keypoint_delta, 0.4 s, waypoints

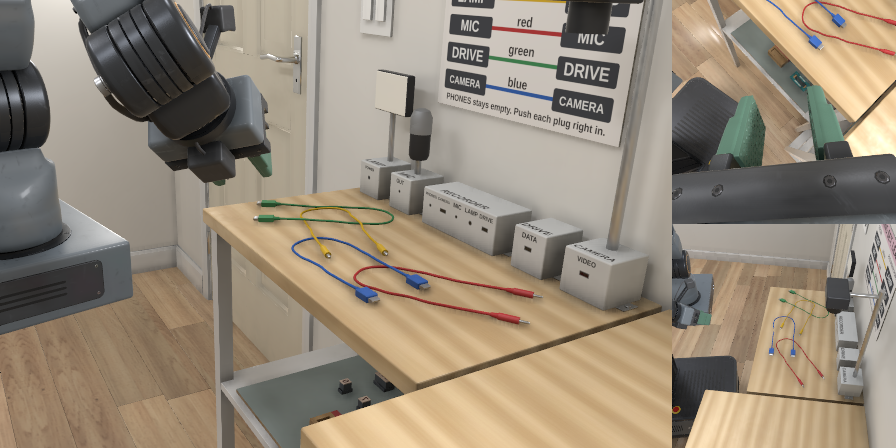R -91 167 662, 23 60 76, 96 -24 -10, 38. Base. Camera 1207, 1 33 94, 100 -3 0

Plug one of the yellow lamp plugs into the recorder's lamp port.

R550504554439520466416522511 B500500500
